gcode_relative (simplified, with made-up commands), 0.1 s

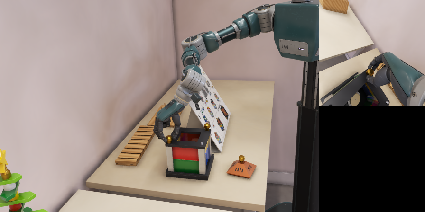R 665 -59 160, 0 0 -100, 93 -36 0, 20, tips 14 30 124, 24 64 125, 7 67 125, -10 40 65, -22 39 59. Base. Camera 1222 891 714, -45 -81 -36, -85 51 -9

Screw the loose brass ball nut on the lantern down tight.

G91 G1 X-0.5 Y0.0 Z-0.1 A0.4 B-0.4 C-0.3 S2.4
M100 (thumb) 0.6 1.4 -1.3
M100 (index) -0.1 -1.3 -1.3
M100 (middle) 0.0 -1.5 -1.6
M100 (little) 0.9 0.0 -1.5
